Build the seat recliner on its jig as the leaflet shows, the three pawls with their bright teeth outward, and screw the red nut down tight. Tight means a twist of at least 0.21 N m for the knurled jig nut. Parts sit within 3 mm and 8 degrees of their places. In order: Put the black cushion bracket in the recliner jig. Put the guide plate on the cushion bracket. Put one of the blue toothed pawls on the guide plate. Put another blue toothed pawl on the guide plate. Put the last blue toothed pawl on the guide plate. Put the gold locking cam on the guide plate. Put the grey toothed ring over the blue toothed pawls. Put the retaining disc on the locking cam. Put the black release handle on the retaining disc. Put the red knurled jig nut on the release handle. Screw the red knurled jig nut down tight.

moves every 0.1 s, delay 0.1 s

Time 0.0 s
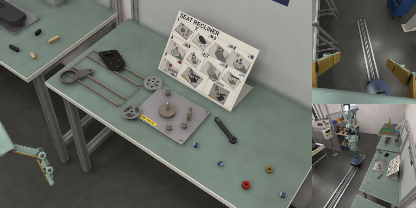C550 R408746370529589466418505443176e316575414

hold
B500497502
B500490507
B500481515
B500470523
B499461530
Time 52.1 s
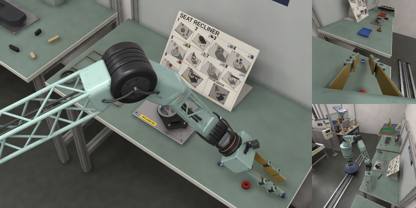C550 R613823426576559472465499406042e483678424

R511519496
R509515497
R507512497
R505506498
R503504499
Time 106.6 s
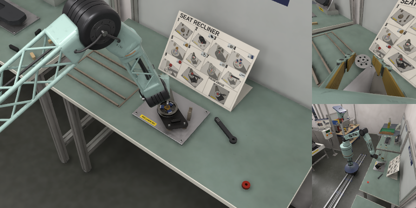C550 R497819555496560580600500505072e458662457

R499519512499500500500
R500519512499500500500
R500514511
R499510508
R499507505
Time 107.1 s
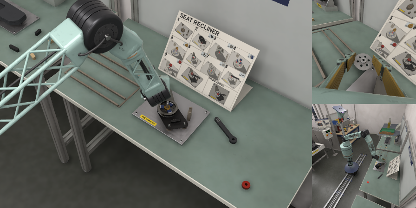C550 R496827561495562579600500506073e458670462

R500504502
R500502501
hold
R500500500
hold
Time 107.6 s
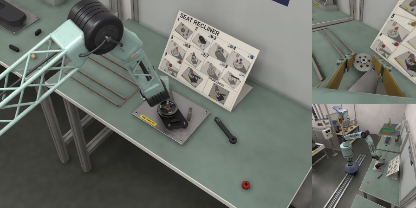C550 R496830563496562579600500506073e458672463

hold
hold
R500500500500500500460
R500500500500500500460
R500500500500500500460
R500500500500500500460
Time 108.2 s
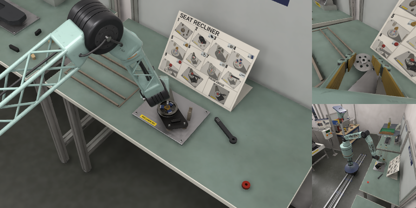C550 R496829563496562579600500506062e458672463

R500500500500500500468
hold
hold
hold
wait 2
R500497500
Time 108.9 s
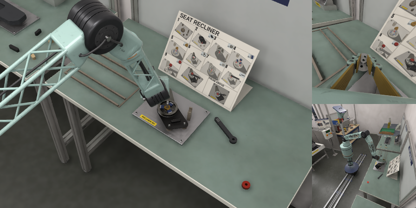C550 R496829563496562579600500506025e458672463

R500492499
R501482496500502500500
R503473492500504500500
R506466483499506500500
R509465475499508500500
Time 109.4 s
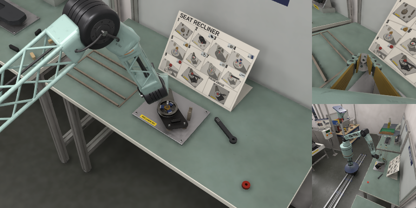C550 R497821560499561579600500501025e457665461

R512467466500509501500
R514473460500510501500
R515479455500510501500
R516484453500510500500
R517490453500511500500
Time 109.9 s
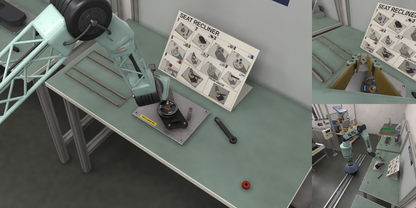C550 R504806540514561578599500483025e454647449

R516497454499512501500
R514504460499512501500
R511510469499510500500
R507511481499507499500
R503509491499504500500
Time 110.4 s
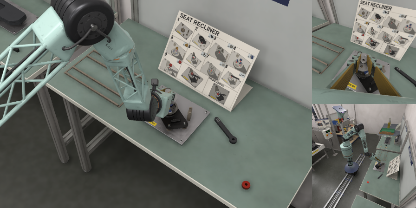C550 R511807520528561574594500465025e457642439

hold
hold
hold
hold
hold
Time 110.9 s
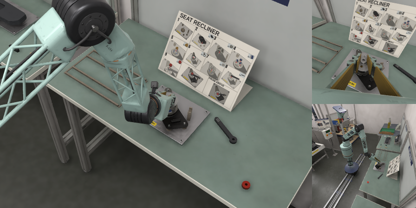C550 R512809519529562573593500462025e457643439

R500500500
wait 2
R500501500
R500503500500501499500
R500504500
R500504500501501500500
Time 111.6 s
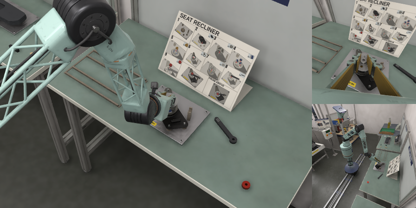C550 R512810519530562572592500462025e457644440

R499504500
R500505500500501500500
R500505500
R500505499
R500505499500501500500
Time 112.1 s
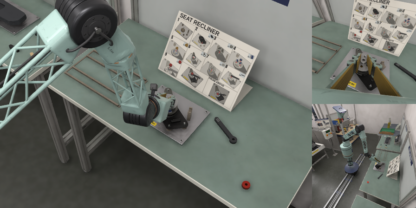C550 R512812519531562572592500461025e458646441

R500505500
R500504500
R500502500
R500500500
R500500501
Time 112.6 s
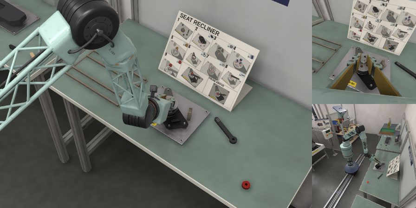C550 R512814519532562572592500460025e459648442

R499500500
hold
hold
R501500499
R501501499
R500503500500501500500
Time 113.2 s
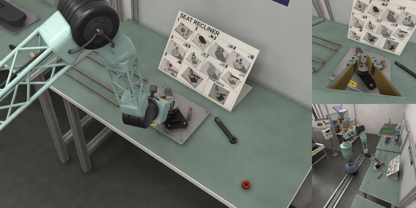C550 R512814519532562572592500460025e459648442

R500504501
R500505500
R500505500500501500500
R500505500
R499505500500501500500
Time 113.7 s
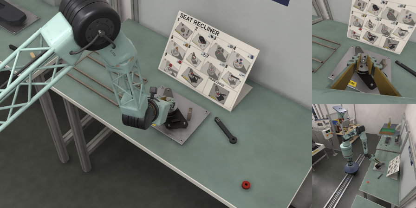C550 R512817519532562572591500459025e460650443

R500505500
R500506500
R500506500
R500504500
hold
